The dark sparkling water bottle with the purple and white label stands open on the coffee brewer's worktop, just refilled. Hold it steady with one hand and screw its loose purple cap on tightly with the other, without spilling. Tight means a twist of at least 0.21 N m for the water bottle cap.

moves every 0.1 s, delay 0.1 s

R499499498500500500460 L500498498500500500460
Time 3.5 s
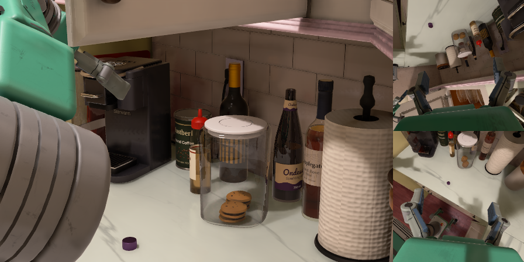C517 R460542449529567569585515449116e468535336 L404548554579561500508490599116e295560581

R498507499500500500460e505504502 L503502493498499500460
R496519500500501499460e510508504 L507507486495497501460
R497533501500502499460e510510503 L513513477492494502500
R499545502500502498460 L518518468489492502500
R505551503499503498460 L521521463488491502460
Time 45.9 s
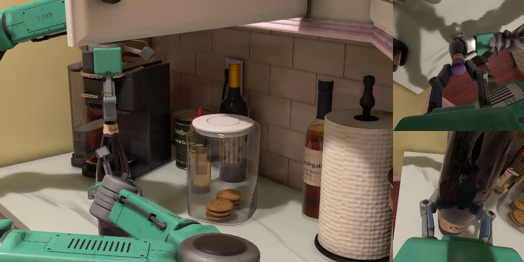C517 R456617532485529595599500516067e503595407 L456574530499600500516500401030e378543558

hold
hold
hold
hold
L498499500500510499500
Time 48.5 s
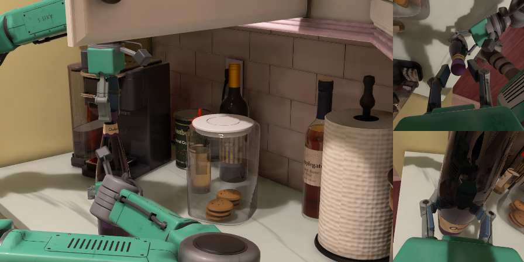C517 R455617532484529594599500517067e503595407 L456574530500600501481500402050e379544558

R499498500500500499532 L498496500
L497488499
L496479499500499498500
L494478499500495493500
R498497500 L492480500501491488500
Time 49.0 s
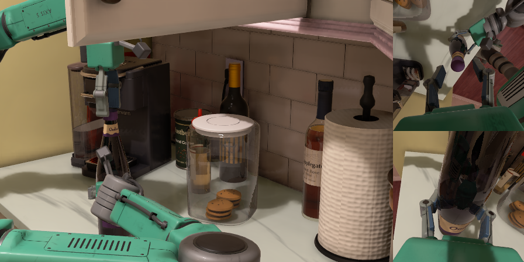C517 R456617532484529594599500517067e503595407 L455570530501600500481501402058e378542557

R497489499 L489482500501490485500
R498478498500500500500 L486484499500490485500
R499467497501500500500 L484486498499490486500e473489518
R499460496502499500500 L484487498499490486500
R498456496502499500500 L483487498498491485500
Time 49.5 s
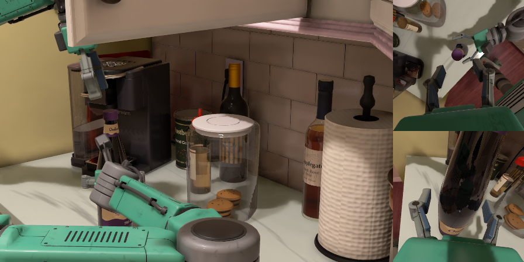C517 R456608532484528595599500517099e503588406 L450561530526596503500504400058e365536567

R499455496502500500500e497473494 L483487498497491485500
R499456497e497474493 L484487499497491486500
R499457496502500500460 L484487498497491486500
R499462496502499500460 L484488497496492486500
R499470497501499500460 L486489498496493488500
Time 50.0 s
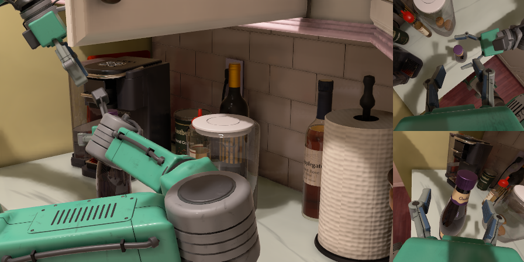C517 R456585529483525595598499517099e502573402 L442555529551586506518497402058e350531576

R499480499501500500500 L489491500497495490500
R499488500501500500460 L492493500498496493500
R499494500500500500474 L495496499499498496500
hold
hold
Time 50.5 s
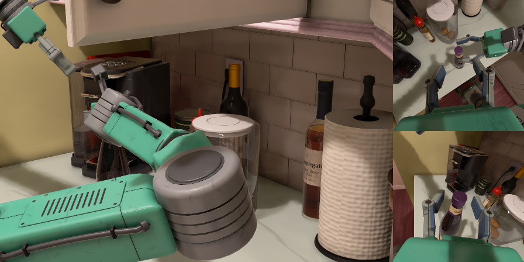C517 R456575529482524596598499518050e500566400 L437551528564576507525488404058e341530579

hold
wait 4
L499499501
hold
hold
L498499500
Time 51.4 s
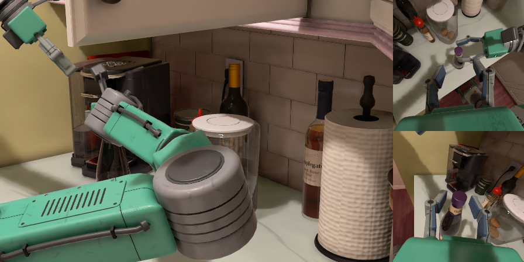C517 R456575529483524596598499518048e500566400 L437551528564576507525488404058e341531579

hold
R498499500500500500460
R498499500500500500460
R499498499500500500460
hold
R498498500500500500467
hold
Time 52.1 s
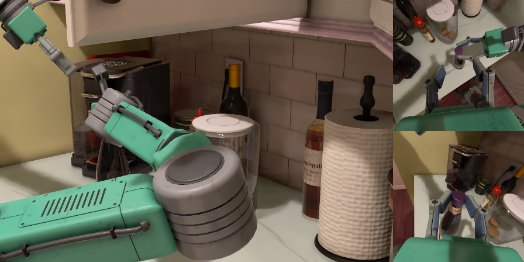C517 R456575528482524596598500518030e500566400 L437551528564576507525488404058e341531579

hold
R498497500
R498495500
R498493500
R498491500
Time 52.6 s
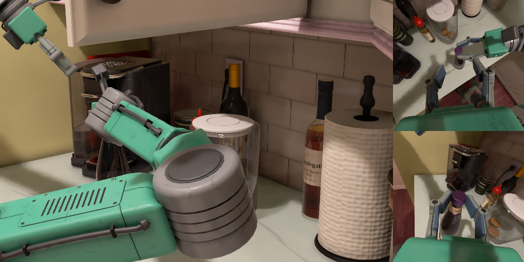C517 R456575528482524595598500518030e500565400 L437551528564576507525488404058e341531579

R497490499
R497490499
R498491499
R498494499
hold
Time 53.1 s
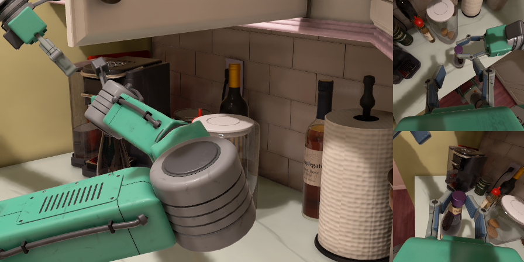C517 R456572528482524595598500518030e499563399 L437551528564576507525488404058e341531579

hold
hold
R500496499502501500500
R502495498
R506496497502502500500
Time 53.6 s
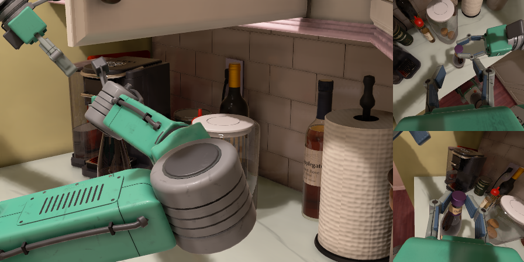C517 R457572528483523596598500517030e499564399 L437551528564576507525488404058e341531579

R510497496501503499500
R515497495500505499500
R519496494500506500500
R523496493501507500500e500508489
R527496492501508500500e500510488
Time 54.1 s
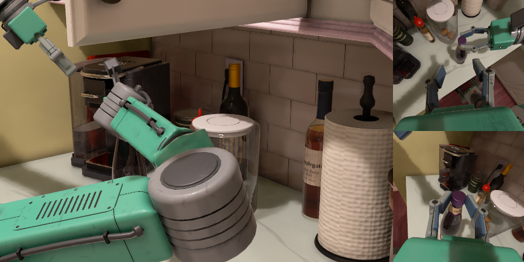C517 R466572526491523597600500509030e499565395 L437551528564576507525488404058e341531579

R531497492501509499500
R533497491501510499500
R533496491501510500500
R532496492500510500500
R532496493500510500500
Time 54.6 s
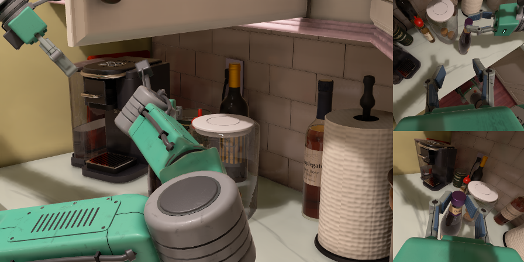C517 R484572521508523597600500492030e498569387 L437551528564576507525488404058e341531579

R533496493501510499500
R533496493501510499500
R533496494501510500500
R533496495500509500500e501506500
R533496497500509500500e502506502
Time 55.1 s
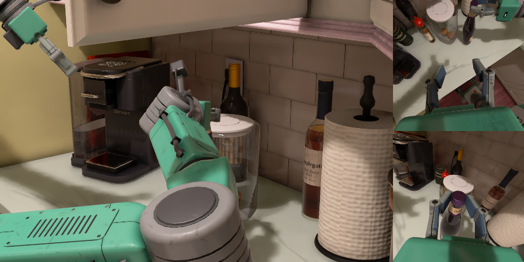C517 R504572518526523594596500473030e497570383 L437551528564576507525488404058e341531579

R533496499501510499500e502503505
R533496501501510499500
R532496505501510499500
R531496509501510499500
R529495514501507499500
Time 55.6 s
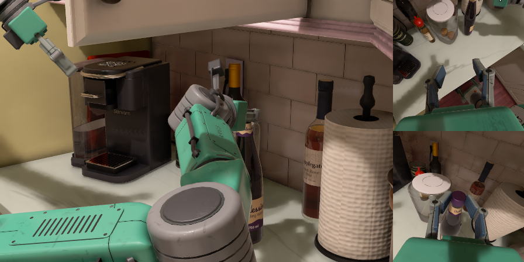C517 R523572518542523588590500456030e498571386 L437551528564576507525488404058e341531579

R527496518500504500500
R524496523500502500500e505499528
R521495526501501499500
R517495529
R513495532
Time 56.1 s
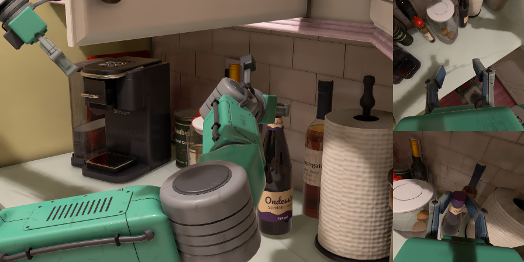C517 R539572530547523585587500451030e501569399 L438551528564577507525488404058e341531579

R509495534
R506495534
R504495535e498500540
R503494535e496500541
R504494535e493498541
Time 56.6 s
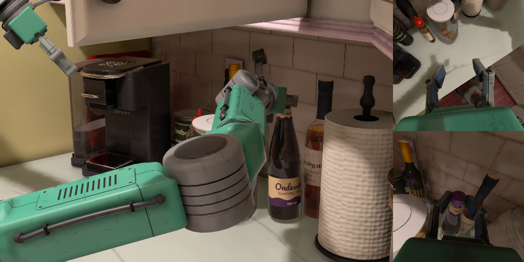C517 R545572549547523585587500451030e501567419 L437551528564577507525488404058e341530579

R504495534e491498541
R504495532e490499542
R505495530e488501541
R505495526e488504538
R504497521e488504532
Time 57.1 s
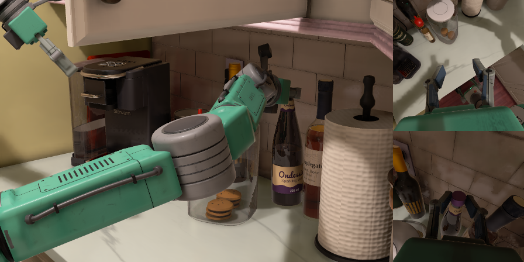C517 R550573568547523585587500451030e496566439 L437551528564577507525488404058e341531579

R502499516e490505528
R501500512
R499501508
R498501504
R497500501
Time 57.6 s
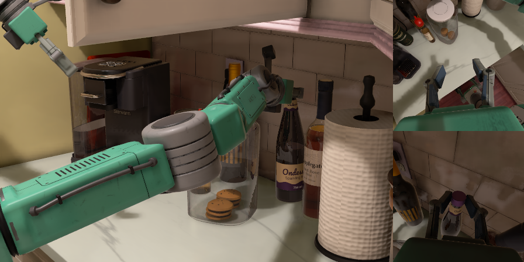C517 R553575576547523585587500451030e492568451 L437551528564577507525488404058e341530579

hold
hold
hold
R496500499500500500519
hold
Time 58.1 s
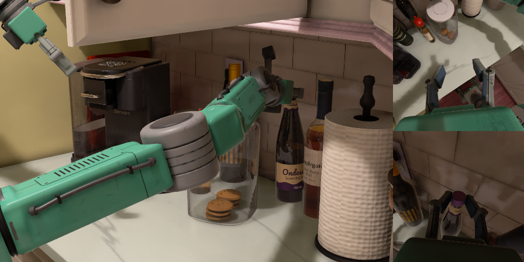C517 R553575576547522585587500451030e491568452 L437551528564576507525488404058e341530579

hold
hold
hold
hold
R497499497
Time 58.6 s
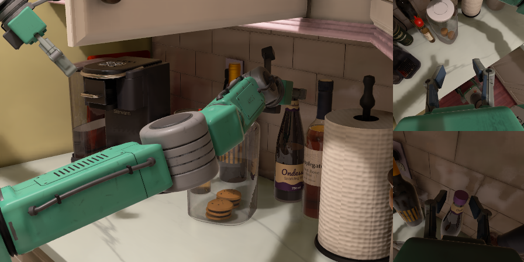C517 R553575576547523585587500451049e491568453 L437551528564576507525488404058e341530579

R493497489499500500500
R487494479
R482491468499500500500e514493463
R480491461499500501500e515496457
R480492458e512495455
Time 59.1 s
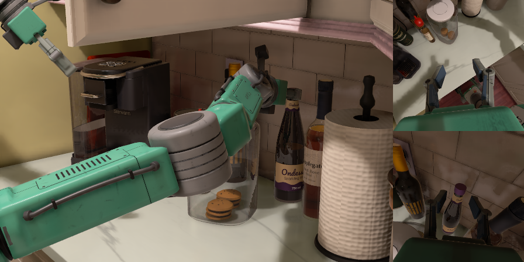C517 R548573566548524585587499451049e495565441 L437551528564576507525488404058e341530579

R482493457498499501500e509496457
R484495459497499501500e506497459
R486495463498500501500e504498465
R488497471498500501500e502499473
R491498479
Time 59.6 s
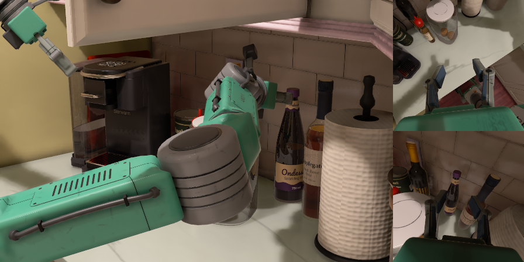C517 R539571544547526584587500451049e500563417 L437551528564576507525488404058e341530579

R495498489
hold
hold
hold
hold
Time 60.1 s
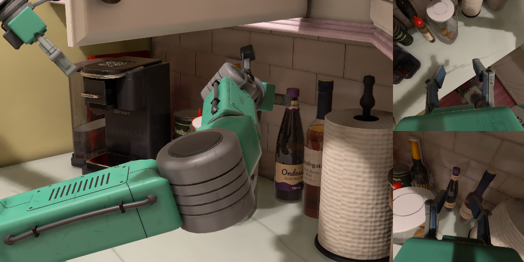C517 R538571540547528584587499451049e500563411 L437551528564576507525488404058e341531579

hold
hold
hold
hold
hold
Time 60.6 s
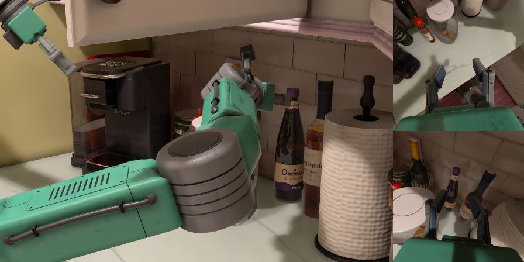C517 R538571540547528584587499451049e500563411 L437551528564576507525488404058e341531579

hold
hold
hold
hold
hold
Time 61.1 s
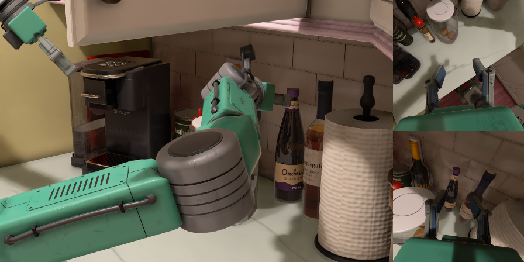C517 R538571540547528584587499451049e500563411 L437551528564576507525488404058e341531579

done
